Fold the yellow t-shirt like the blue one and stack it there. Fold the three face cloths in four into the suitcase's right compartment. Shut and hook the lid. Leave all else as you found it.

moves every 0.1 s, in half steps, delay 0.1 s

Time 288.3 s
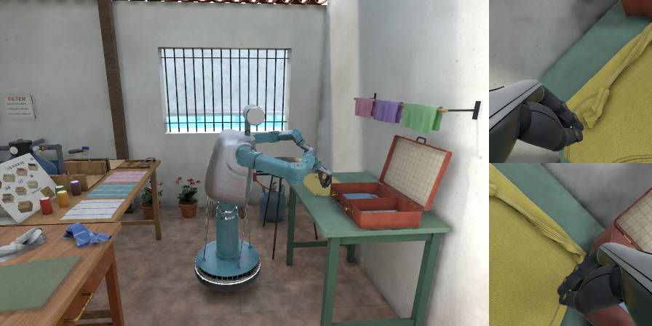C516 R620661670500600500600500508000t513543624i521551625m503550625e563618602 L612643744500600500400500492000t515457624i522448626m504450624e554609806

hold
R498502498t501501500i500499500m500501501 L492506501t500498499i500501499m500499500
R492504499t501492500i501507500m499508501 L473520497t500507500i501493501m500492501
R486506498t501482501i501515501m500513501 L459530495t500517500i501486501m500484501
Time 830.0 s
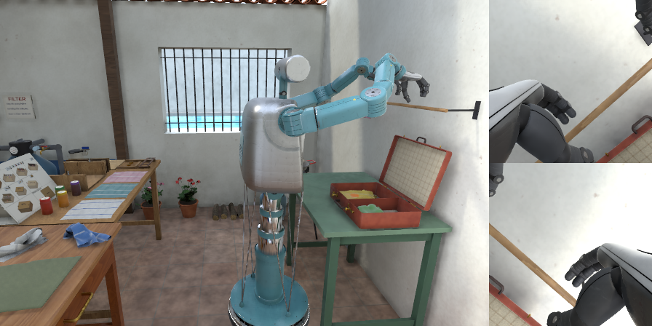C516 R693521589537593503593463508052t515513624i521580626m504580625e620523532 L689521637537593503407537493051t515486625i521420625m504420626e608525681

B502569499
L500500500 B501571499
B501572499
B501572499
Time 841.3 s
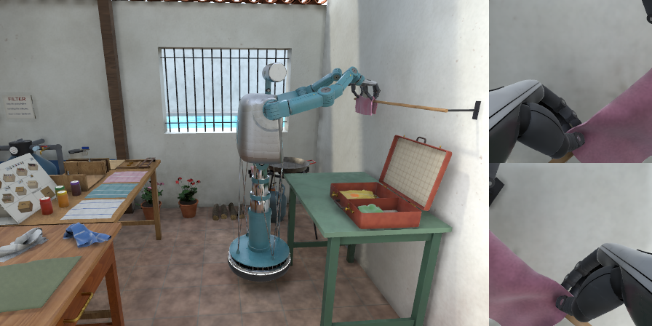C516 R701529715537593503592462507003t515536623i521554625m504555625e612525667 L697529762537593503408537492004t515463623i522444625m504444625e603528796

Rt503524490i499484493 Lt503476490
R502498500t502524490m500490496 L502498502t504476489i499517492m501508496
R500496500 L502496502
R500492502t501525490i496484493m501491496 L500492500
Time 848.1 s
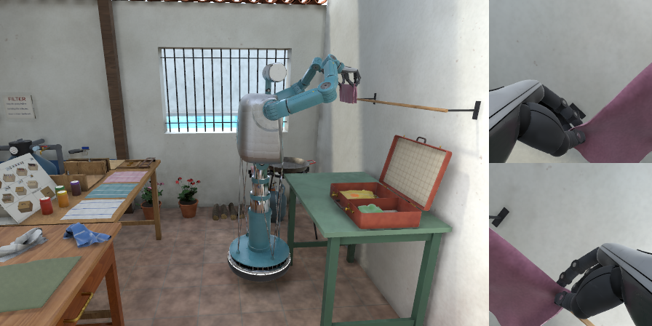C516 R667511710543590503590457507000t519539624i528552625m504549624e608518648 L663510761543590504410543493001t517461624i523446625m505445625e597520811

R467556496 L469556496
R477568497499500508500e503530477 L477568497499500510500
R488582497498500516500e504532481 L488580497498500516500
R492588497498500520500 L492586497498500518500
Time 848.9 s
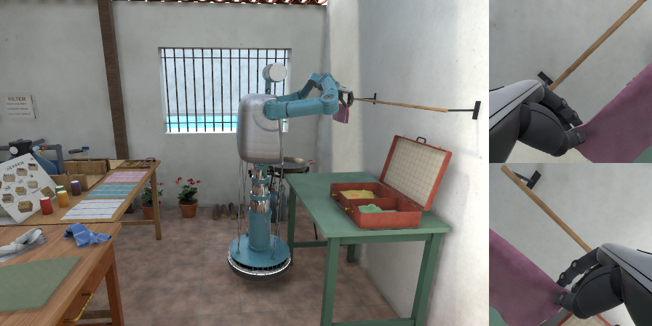C516 R659543708527596502596473507000t519538624i528552625m504549624e610533640 L654543760527596503404527492001t517462624i523446625m505446625e597537818

R492588499498500516500e501540492 L492588499498500518500
R498588498499500510500e499542488 L498588500
R504588500e496544486 L504588500
R508590501e494546487 L506590499500500502500
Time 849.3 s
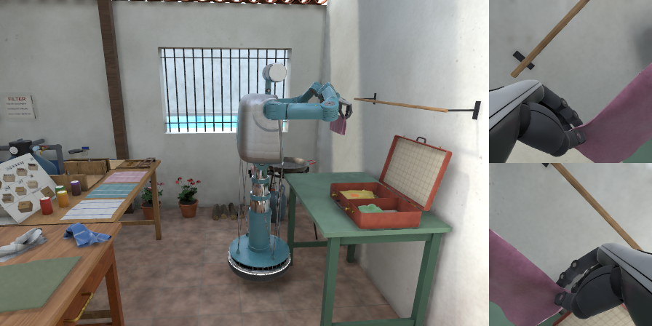C516 R657562708518598501598482507000t519538624i528552625m504549624e611542638 L653561760518598502402518492001t517462624i523446625m505446625e597546820

R508588499t500526489 L508590501
R508590499 L508590501
R508590501 L508590501e487542510
R508588501i491484493 L508588501
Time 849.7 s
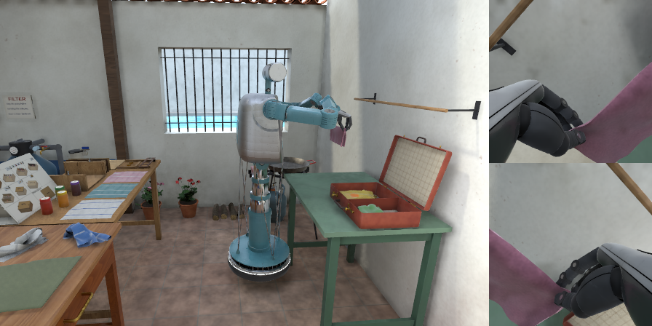C516 R659581708517598501598482508000t519538624i528552625m504549624e609552636 L655580760517599502402517492001t517462624i523446625m505446625e595557822

R508588501 L508588501
R508588499m501493497e490538497 L506588499
R508590499t500527488e490536497 L506590501
R508588499i491484493 L506588501
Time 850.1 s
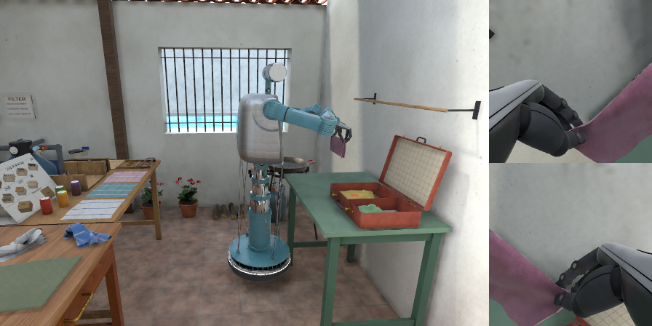C516 R661599708518598501598482507000t519538624i528552625m504549624e607562635 L656599760517599502402517492001t517462624i523446625m505446625e592566823

R506588501m500493496 L508588501
R506586501 L508588499e487534494
R506588501i492483492 L506588501
R506588501m501493496 L506586501
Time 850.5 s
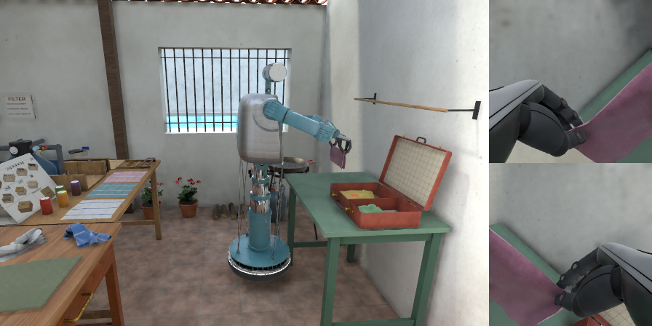C516 R662618708517598501598483507000t518538624i527552625m503548624e605571636 L658618760517599502402517492001t517462624i523446625m505446625e589574822

R506582501t501527488i494482492 L506582501
R504550500i498479491e495516507 L504552501
R502518500500500500500t502527488
hold
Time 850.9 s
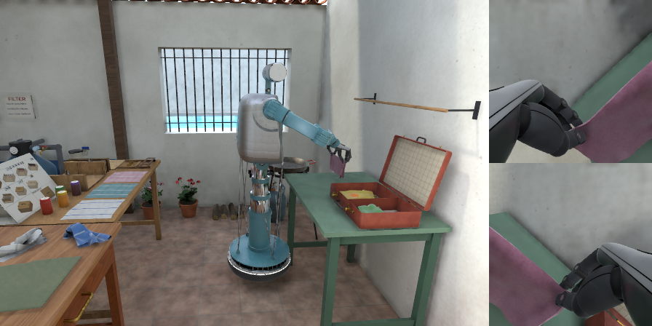C516 R663632708517598501598482508000t517539624i523553626m503548624e602578638 L659632760517599502402517492001t517462624i523446625m505446625e587581819

Rm502493496
hold
Rm501492496 L500500500
hold
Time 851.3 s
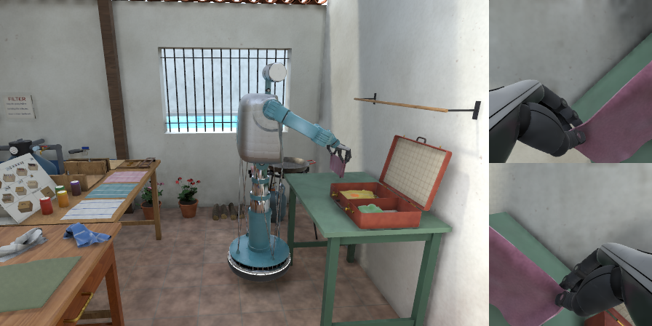C516 R663632708517598501598483508000t518539624i523553626m504548624e603577638 L659632760517599502402517492001t517462624i523446625m505446625e587581819

Rt501528487
R500510498 L498512500
R498526498i496479490 L498528500500500498500
R494538499500498500500 L496540500
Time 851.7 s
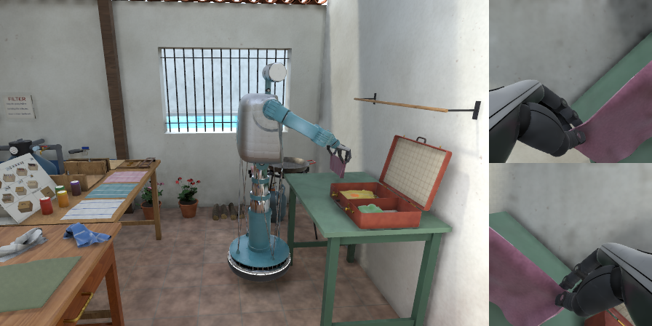C516 R663633708517598501598483508000t517538625i523553626m502548624e602578638 L659633760517599502402517492001t517462624i523446625m505446625e586581819

R494542499 L496544499e493514495
R490540497 L490540497e494512497
R480534498 L477534497
R469532498 L469532498
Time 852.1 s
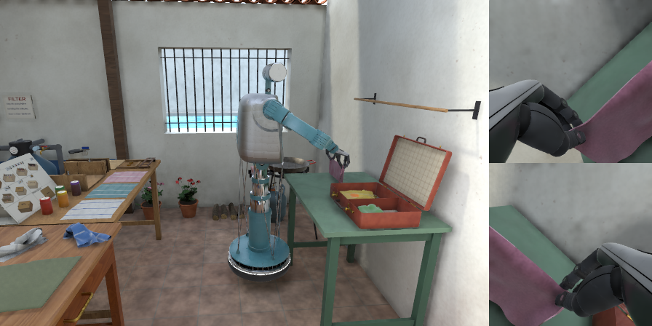C516 R661642708517598501598483508000t517538625i523553626m502547624e601582639 L657642760518598502402518492001t517462624i523446625m505446625e585585818

R467530496 L469532498
R469532496 L469532498
R469532496 L469530498
R465530496 L468530498
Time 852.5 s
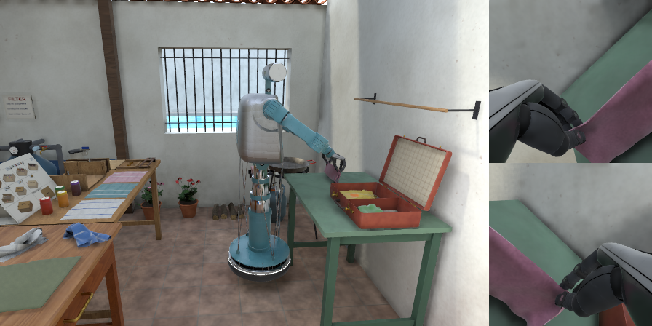C516 R655649707517598501598483508000t517538625i523553626m502548624e597586638 L650649760518598502402518492001t517462624i523446625m505446625e581589819

R463528496e487512494 L463528496
R463526496e489510493 L463526496
R463526496 L463526496
R463528494 L463528496
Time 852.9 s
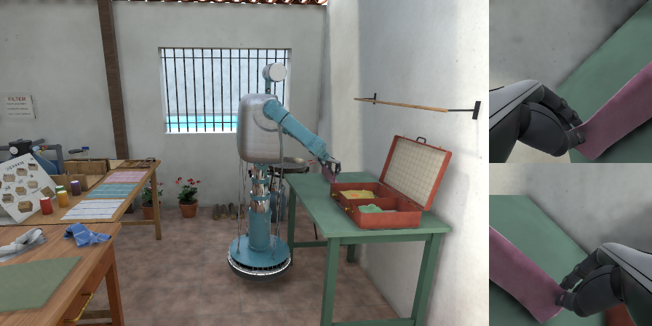C516 R647654707517598502598482509000t517538625i523553626m502547624e594589637 L643654759518598502402518492001t517462624i523446625m505446625e577592819

R463526494 L461526495e484512504
R463524496 L461524497e484510504
R463520496 L463522496e484510504
R463520494 L463520496
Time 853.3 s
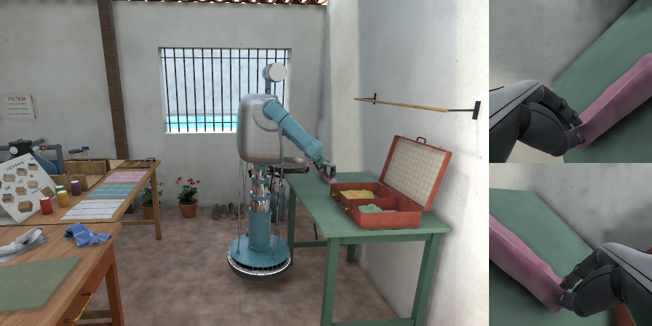C516 R639660706517598502598482508000t517538625i523553626m502547624e591592635 L635660758518598502402518492001t517462624i523446625m505446625e574595820

R461520495 L463520496
R463518496 L463520496
R463520496 L461520497
R463518496 L461518497
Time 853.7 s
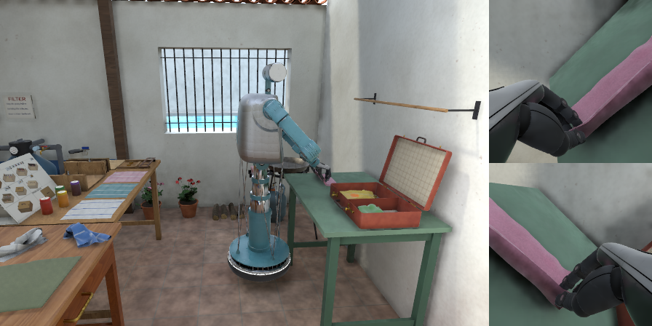C516 R631663705518598502598482508000t517538625i523553626m502547624e587596634 L627664758518598502402518492001t517462624i523446625m505446625e570598821

R461518495e487508496 L461516497
R461516495 L461516495
R459516495 L461516495
R469512498 L469514498
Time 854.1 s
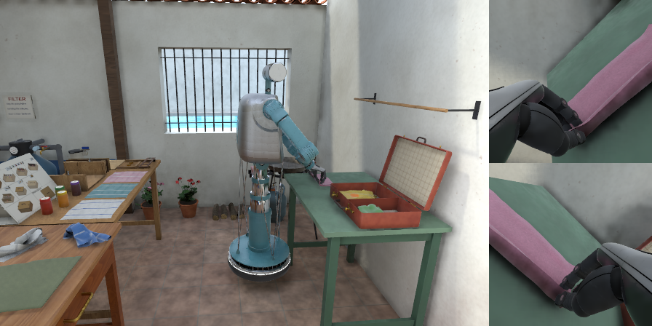C516 R623667705518598501598482509000t517538625i523553626m502548624e584598633 L619667757518598502402518492001t517462624i523446625m505446625e566600821

R486506498 L486506500
hold
hold
hold
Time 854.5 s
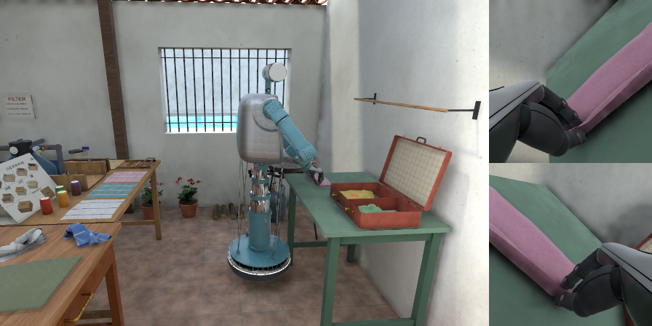C516 R620668704518598502598482508000t517538625i523553626m502547624e582599633 L616669757518598502402518492001t517462624i523446625m505446625e563602821

R498500500t501524489i497483492m502496497 L498500500t501478491i497514494m500506497
R496500500t499508496i498497497m501506500 L496500500t499493497i498501498m499497499
R494500499t498491500i499512500m501517502 L492498501t498509500i499489500m499488500e502496504
R494498499t498485500i499515499m500518501 L492498499t499514501i499486500m500488500
R494498499t498484501i499514499m501518501 L494498499t499516501i499486500m500488501
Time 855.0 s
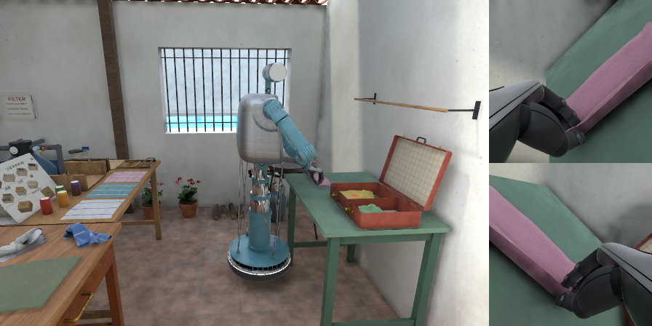C516 R619668704517598501598482508003t517538624i521558626m503554624e581599633 L615668757518598502402518492006t516463623i522442625m504441625e563601821

R492496501t499491500i500507499m501508500 L494498499t500508500i499493500m500494500
R492496501t500498500i500502500 L494498499t500502500i500499500m500498500
R494498499m500499500 L494498499
R494498499 L494498499
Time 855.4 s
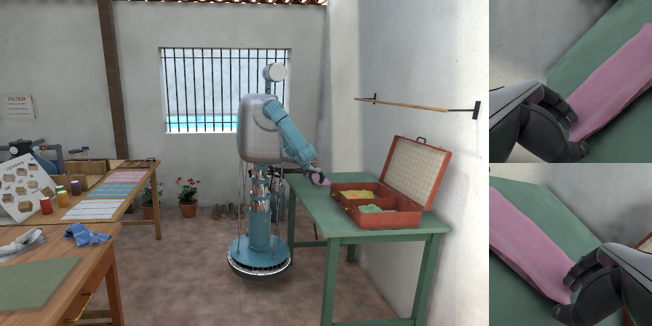C516 R618667704517598501598483508031t515524624i521570625m504570625e581599632 L613668757518598502402518492031t515476624i521430625m504430625e563601822

R494498499i500499500 L494496501
L496498500
R498500500
hold
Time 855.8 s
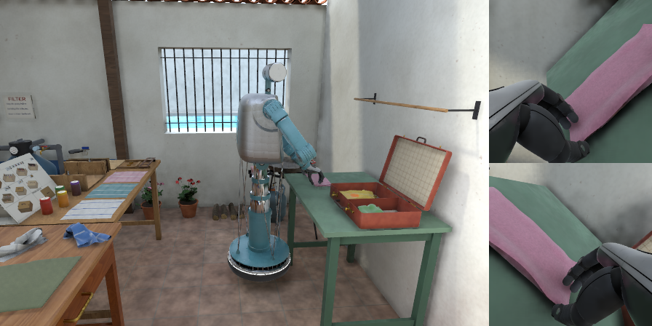C516 R617667704517598501598483508030t515524624i521569625m504569625e580600632 L612667757518598502402518492030t515476624i521431625m504430625e563601822

hold
R498472500 L496470499
R496448502500498500500e515482488 L496446497498504500500
R498452502498486502500 L508452499500516504500
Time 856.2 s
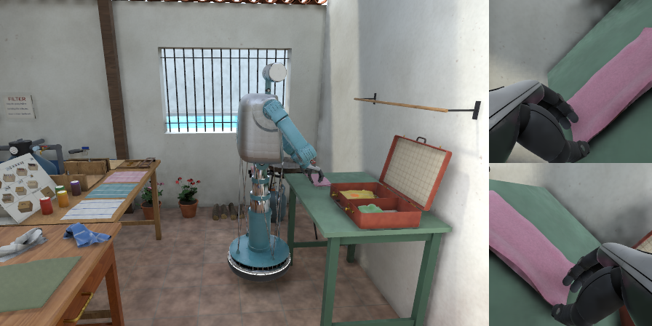C516 R616663704517598502598482509030t515524624i521569625m504569625e581599631 L612663756518598501402518492030t515476624i521431625m504430625e563601822

R504472503497474506500 L522472501503528508500
R508482503497466508500 L532480500503534508500e529458527
R508482503497464508500 L532482500501536508500e531456524
R506482503497464506500 L532482500501536508500e529456523
